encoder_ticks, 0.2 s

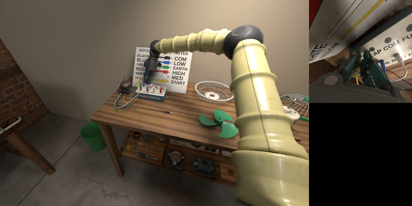R joints 122 34 43 70 144 69 107, 917 -281 87, 1 32 -95, -100 4 0, 11. Torso joints 448. Head -21 37. Camera 131 -32 510, 74 -29 -61, -37 -93 0
3432,2434,2534,2844,3682,2833,3268,11,448,1804,2472

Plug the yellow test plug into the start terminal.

3427,2435,2533,2848,3680,2826,3267,0,447,1805,2472
